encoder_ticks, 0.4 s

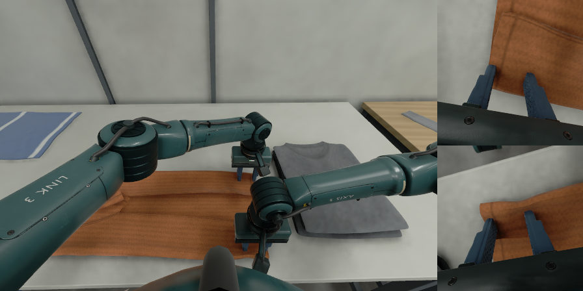R joints 76 33 -105 126 -112 79 -84, 297 -89 837, 0 0 -100, 0 100 0, 38. L joints 79 -12 -101 47 87 -76 60, 510 -92 838, 2 2 -100, 1 100 2, 38. Torso joints 402. Base. Head 0 42. Camera 112 0 1337, 74 0 -67, 0 -100 0
2916,2428,857,3478,770,2947,1089,38,2950,1916,895,2586,3035,1179,2733,38,402,0,0,2048,2049,2527

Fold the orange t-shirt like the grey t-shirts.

2912,2422,854,3472,765,2945,1091,28,2948,1920,895,2590,3033,1181,2733,28,401,0,0,2048,2049,2527
